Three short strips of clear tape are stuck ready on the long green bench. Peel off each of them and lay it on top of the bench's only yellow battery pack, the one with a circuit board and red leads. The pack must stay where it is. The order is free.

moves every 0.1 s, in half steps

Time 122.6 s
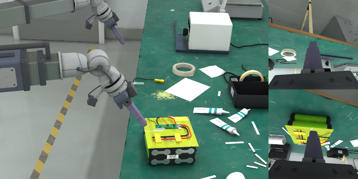C530 R509671496555583505491500600000e450619487 L487673655546586520460500592000e439619628

L412514554493470512500
L429510540494474510500
R500498500500500500500 L449506526498482508500
L472502514500490504500
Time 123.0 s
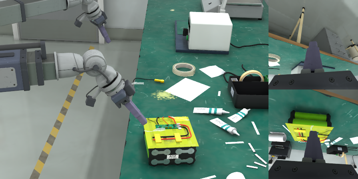C530 R509670496558582506491499600000e449619487 L472675664535590524444500583000e431619633

L490500506499496502500
hold
hold
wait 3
R499498497 L501498498
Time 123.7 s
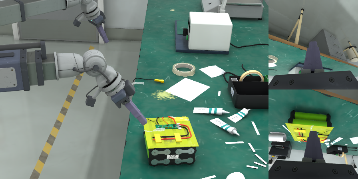C530 R509670496558582506491499600000e449619487 L471676665534591525442499582000e431619633

hold
hold
hold
R507496508499500497500
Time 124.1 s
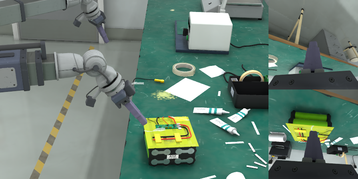C530 R509670496558581506491499600000e449619487 L471676665534591525442499582000e431619633

R519492520498500495527
R533488539499502493500
R541488558500504491500
R540490575501504494500
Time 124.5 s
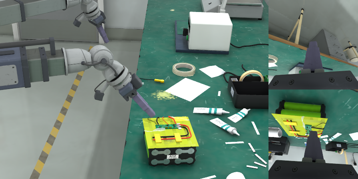C530 R517668506562578504493500600000e453619494 L471676665534591525442499582000e431619633

R537494590500504496500
R530498597500506500500
R523502602501506503500
R514502602501504503500
